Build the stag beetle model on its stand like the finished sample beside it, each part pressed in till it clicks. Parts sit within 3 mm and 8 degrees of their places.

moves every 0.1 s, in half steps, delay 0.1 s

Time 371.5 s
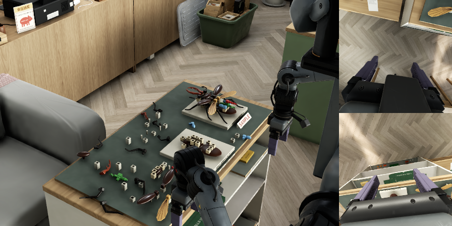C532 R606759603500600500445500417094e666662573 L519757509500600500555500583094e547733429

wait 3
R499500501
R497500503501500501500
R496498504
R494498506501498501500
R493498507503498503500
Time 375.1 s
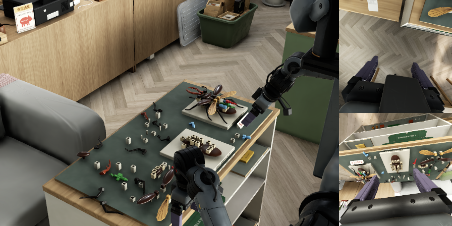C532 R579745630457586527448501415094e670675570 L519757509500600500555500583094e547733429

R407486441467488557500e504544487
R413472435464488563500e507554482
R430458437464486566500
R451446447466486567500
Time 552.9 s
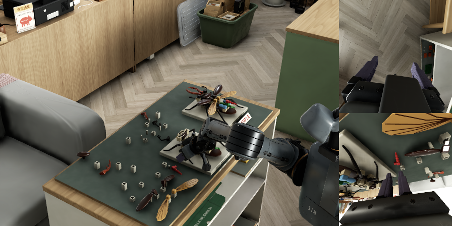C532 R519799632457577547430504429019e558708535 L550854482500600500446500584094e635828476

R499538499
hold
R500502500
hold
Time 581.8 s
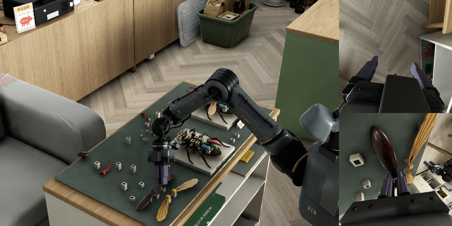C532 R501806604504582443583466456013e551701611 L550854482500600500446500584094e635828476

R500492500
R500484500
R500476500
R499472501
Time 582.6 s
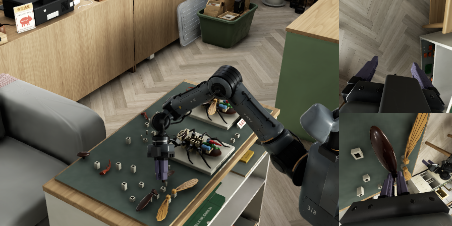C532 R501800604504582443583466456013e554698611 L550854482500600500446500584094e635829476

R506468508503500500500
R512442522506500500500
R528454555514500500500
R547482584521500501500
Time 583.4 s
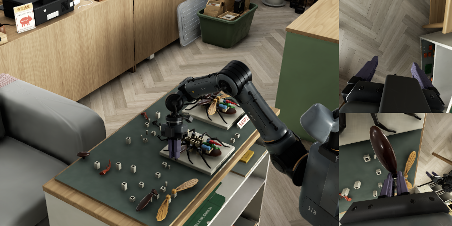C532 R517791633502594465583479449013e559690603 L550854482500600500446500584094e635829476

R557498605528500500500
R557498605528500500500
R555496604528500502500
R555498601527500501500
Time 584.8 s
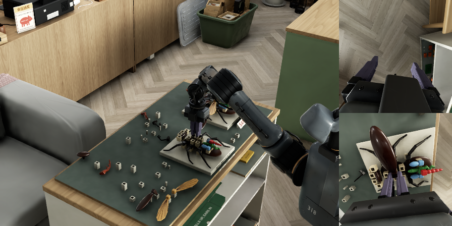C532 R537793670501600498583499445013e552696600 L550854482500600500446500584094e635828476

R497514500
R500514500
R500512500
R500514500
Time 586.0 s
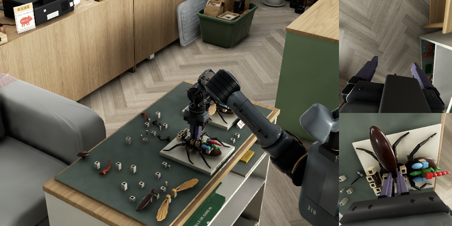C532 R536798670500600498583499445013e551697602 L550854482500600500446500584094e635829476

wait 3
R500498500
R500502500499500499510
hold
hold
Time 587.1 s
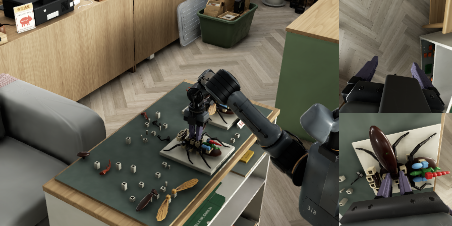C532 R536798670500600497583498445023e551697603 L550854482500600500446500584094e635828476

R499474499
R496456493504500499500
R478468465511498491500
R459492433518498484500
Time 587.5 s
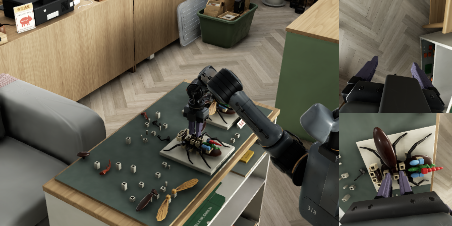C532 R536792669501600499583499445023e552695600 L550854483500600500446500584094e635828476

R449508412524498478500
R448512405525498477500
R449512406524498476500
R449512409525498477500
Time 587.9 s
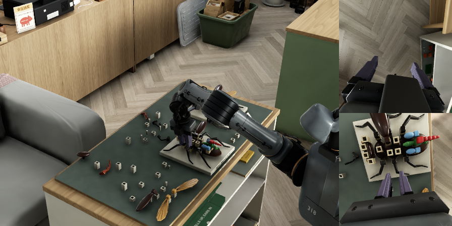C532 R523794647519596519584494446023e546702568 L550854482500600500446500584094e635828476

R446512409525498477500
R445510408525498477500
R445508408525498477500
R446508406525498477500
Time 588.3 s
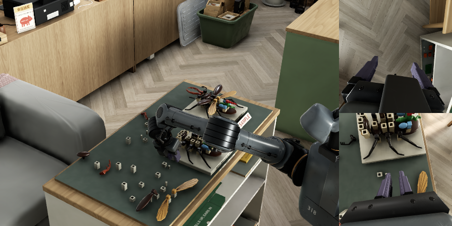C532 R511796626535586538583490445023e546712549 L550854482500600500446500584094e635828476

R445508408525498477500
R445508408525498477500
R445508408525498477500
R445508408525498477500
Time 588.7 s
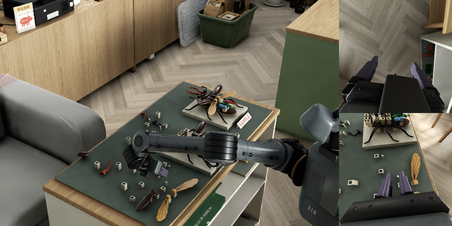C532 R499798605548569554582486444023e543720545 L550854482500600500446500584094e635828476

R448512413524498478500
R456514424520500483500
R475508457511500489500
R493502487
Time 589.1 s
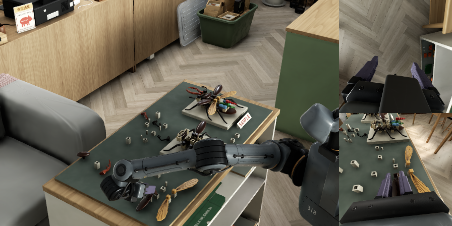C532 R490800589556553563580484443023e537729549 L550854482500600500446500584094e635829476

R501502501500500500500
hold
R500500503497500500500
R500502508493504496500
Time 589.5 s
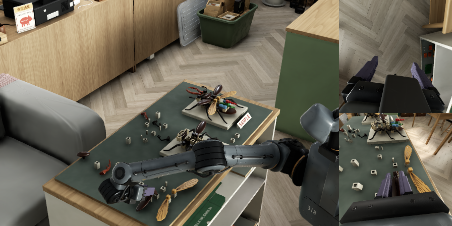C532 R490800590556554563580484443023e537729549 L550854482500600500446500584094e635828476

R504506515487506493500e489494526
R509510520490504493500e496496510
R514514517
R519518515
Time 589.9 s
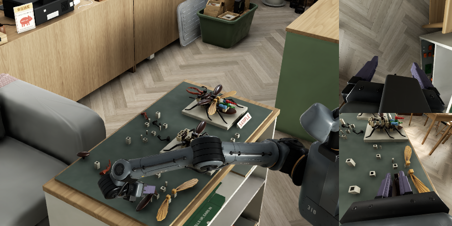C532 R492802593560555558578477442023e536729552 L550854483500600500446500584094e636828476

R519516515
R513512513
R507508510
hold
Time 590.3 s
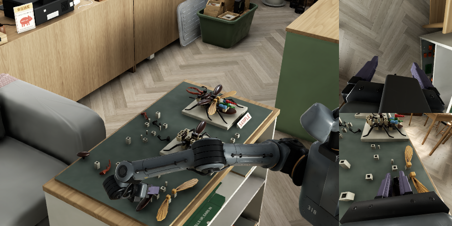C532 R495805596560555558578477442023e537729550 L550854482500600500446500584094e636828476

hold
R500500500500500500477
R500500500
hold
hold
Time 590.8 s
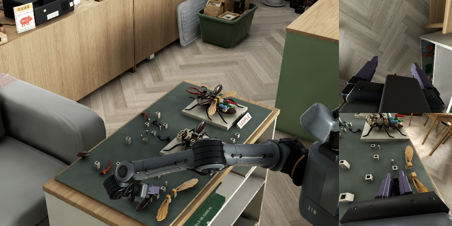C532 R495805596560555558578477442014e537729550 L550854482500600500446500584094e636828476

R500498500
R500492500
R500484500
R500476500
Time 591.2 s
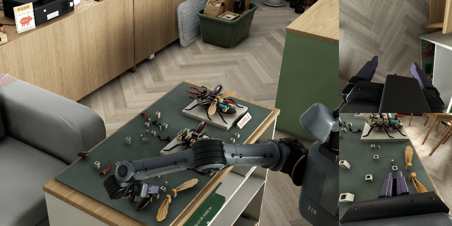C532 R495804596560555558578477442013e537728550 L550854482500600500446500584094e636828476

R500474500
R500482500
hold
hold
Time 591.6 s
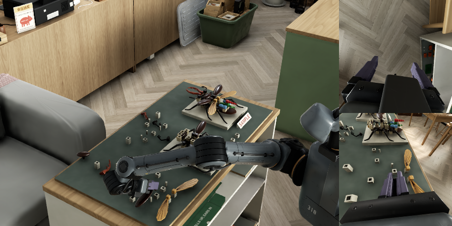C532 R495800596560555558578477442013e538726550 L550854482500600500446500584094e636828476

hold
R523494542496500507500
R548486586492500517500
R558484601490500519500
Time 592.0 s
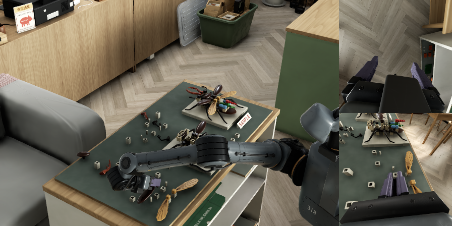C532 R500798605557560556579480442013e541722547 L550854482500600500446500584094e636828476

R558484601492500517500
R557484600490500519500
R555482598490500519500
R557482600492500517500e500494506
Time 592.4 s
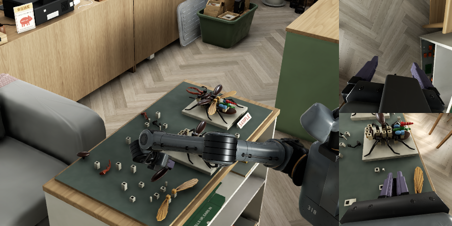C532 R513795627548571551581486443013e544717545 L550854482500600500446500584094e636828476

R557484600492498517500
R557484600492498517500
R557484600493500518500
R555484598492500517500
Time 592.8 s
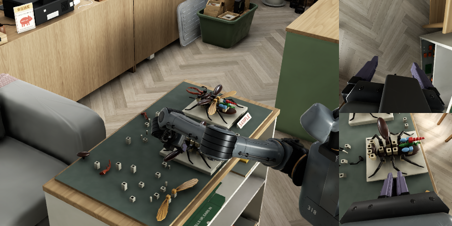C532 R524792647539579547583493444013e543716549 L550854482500600500446500584094e636828476

R552484595492500517500
R544496581493500513500
R532510562494500509500
R516510532
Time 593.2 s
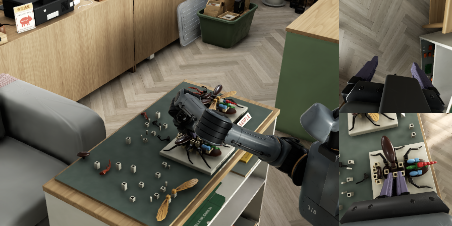C532 R535791667529586541583499445013e540711566 L550854482500600500446500584094e636828476

R506504508
hold
hold
hold
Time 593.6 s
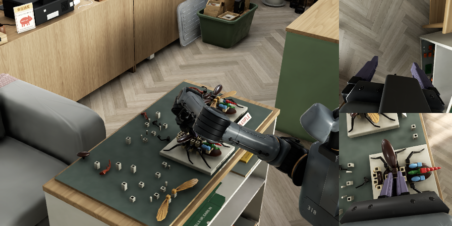C532 R536791668528586542583499445013e539711567 L550854482500600500446500584094e636828476

hold
R499498501
hold
R500498500
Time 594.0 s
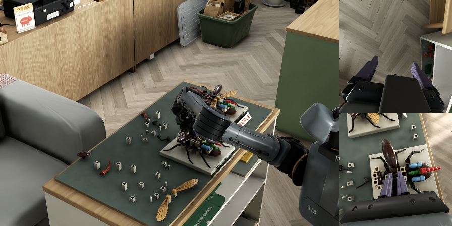C532 R535791669529586542583499445013e539711567 L550854482500600500446500584094e636828476

hold
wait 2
R499508499
R499514499
R500514500
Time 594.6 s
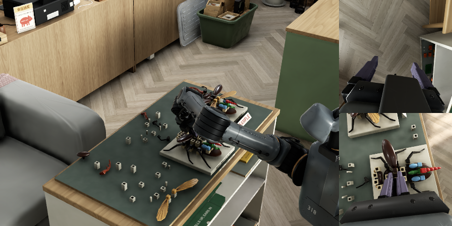C532 R535792668529586541583499445013e539712567 L550854482500600500446500584094e636828476

R500512500
R499512499
R500514500
R503524503
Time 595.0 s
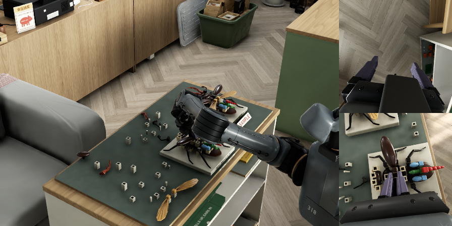C532 R535795668529586541583499445013e538713567 L550854482500600500446500584094e636828476

R503530506499498501500
R503524506
R503522503
R501510501
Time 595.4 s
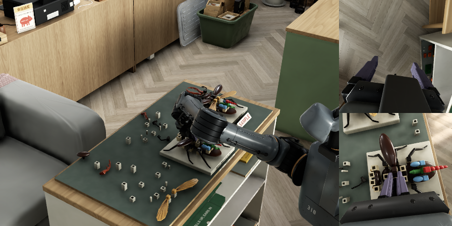C532 R535796668528587541584499445013e538713568 L550854482500600500446500584094e636828476

R500498500501500499500
R499492499
R499492499
hold
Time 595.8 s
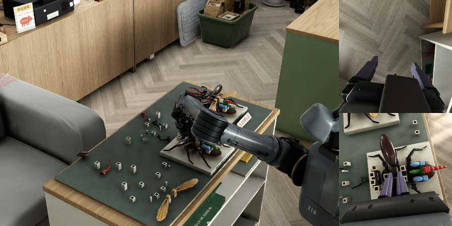C532 R535796668528586542583499445013e538713567 L550854482500600500446500584094e636828476

R500498500
hold
hold
R500498500
hold
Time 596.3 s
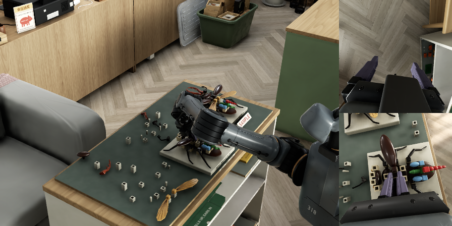C532 R535795668528586542584499445013e538713567 L550854482500600500446500584094e636828476

R500498500
hold
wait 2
R500486500
R499472501
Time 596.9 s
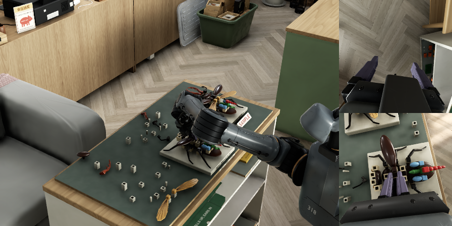C532 R535795668528586542584499445013e539713567 L550854482500600500446500584094e636828476

R499480501
hold
hold
hold
hold
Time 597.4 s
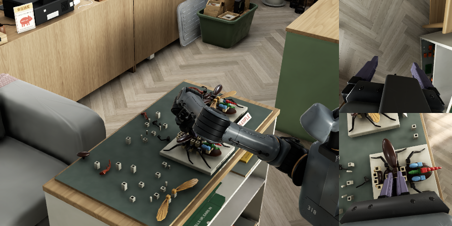C532 R535791668528586542584499445013e539711567 L550854482500600500446500584094e636828476

R501504499
R503510500
R501512501
R500512500
R499512499
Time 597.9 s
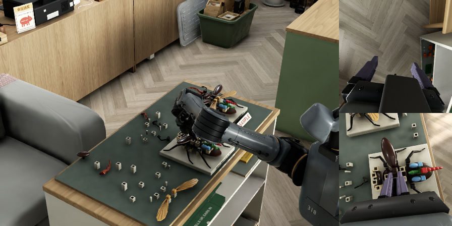C532 R536793668528586542584499445013e539712567 L550854482500600500446500584094e636828476

R500516500
R501526504
R504532507
R506526506
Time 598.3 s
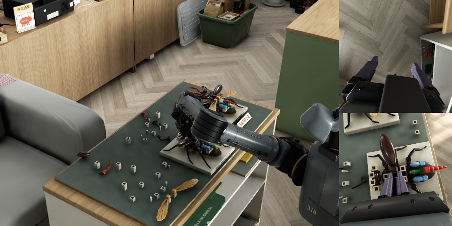C532 R535796668528586542584499445013e538714567 L550854482500600500446500584094e636828476

R504524504
R503510503
R501498499
R500492500
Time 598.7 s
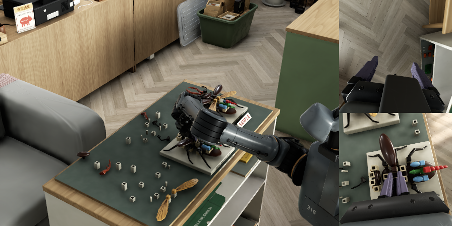C532 R535796668528587542584499445013e538714567 L550854482500600500446500584094e636828476

R500492500
R500496500
hold
hold
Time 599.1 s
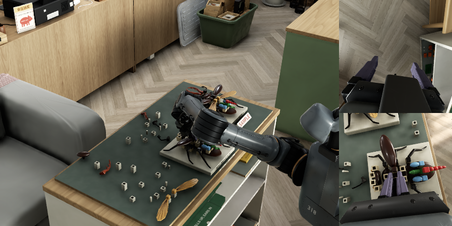C532 R535795668528586542584499445013e538713567 L550854482500600500446500584094e636828476

hold
R500498500
hold
R500498500
hold
